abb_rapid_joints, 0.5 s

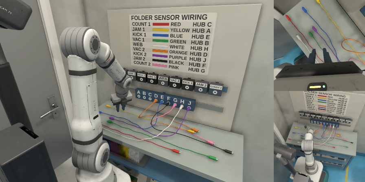R joints -17 2 132 26 34 -66, 423 168 143, 17 31 -94, 89 -46 1, 24. Torso joints 464. Base. Camera -228 -434 671, 73 53 -43, 58 -82 -3
MoveAbsJ [-17.0,1.7,132.5,26.0,33.7,-65.6], vmax, fine, tool0;
g_MoveTo 24.4;
Set_torso [464.4];
Set_base [0.0,0.0,0.0];

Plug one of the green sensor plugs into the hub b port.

MoveAbsJ [-24.9,13.9,129.3,35.7,31.1,-89.9], vmax, fine, tool0;
Set_base [-0.1,0.0,0.0];
